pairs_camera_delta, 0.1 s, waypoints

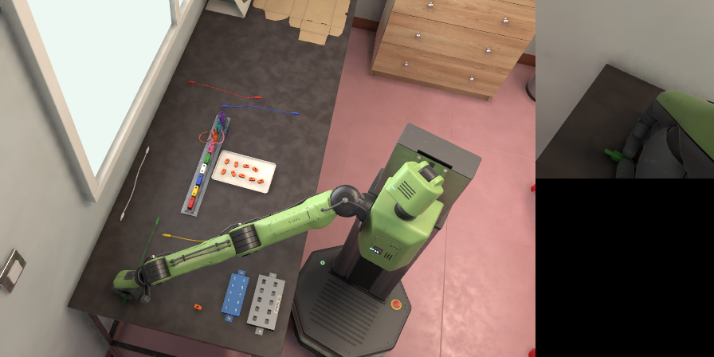R -459 387 1700, -13 67 73, -95 -29 10, 0, tips 18 37 105, 19 56 107, 7 44 64, -10 42 57. Base. Camera 1669, 7 -53 -84

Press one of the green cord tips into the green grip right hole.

position x=+1 y=-8 z=-13 rotation rx=+0.2 ry=+0.1 rz=+0.0 thumb thumb_x=+0 thumb_y=+5 thumb_z=-2 index index_x=+1 index_y=-5 index_z=-2 middle middle_x=+0 middle_y=+0 middle_z=+0 ring ring_x=+0 ring_y=+1 ring_z=-1 | base forward=+0 left=+0 turn_left=+0.0
